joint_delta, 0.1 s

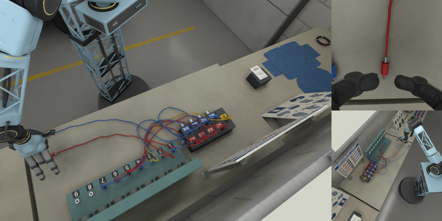R joints 56 63 -29 89 -133 -36 101, 253 -735 72, 3 -9 -100, 86 -50 7, 23, tips 0 -24 158, 30 125 157, 0 22 160, -30 123 159. Torso joints 723. Base. Camera 796 -588 907, -19 40 -89, 84 54 6

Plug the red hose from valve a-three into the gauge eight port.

R499529505487512511519501t500500500i500500500m500500501r500503497 B500500500
